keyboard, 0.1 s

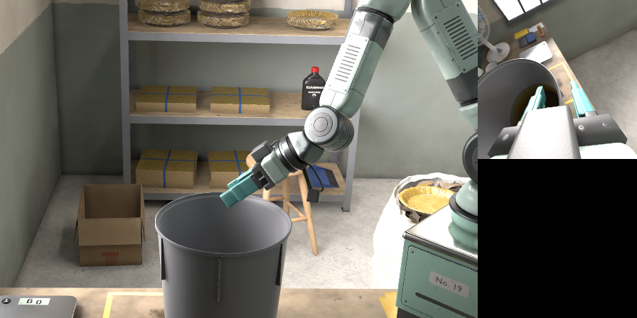R 10 594 1294, -76 64 11, 21 8 97, 52. Camera 865, 1 38 93, 100 -4 0

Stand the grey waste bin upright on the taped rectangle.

> f8 s1 x12
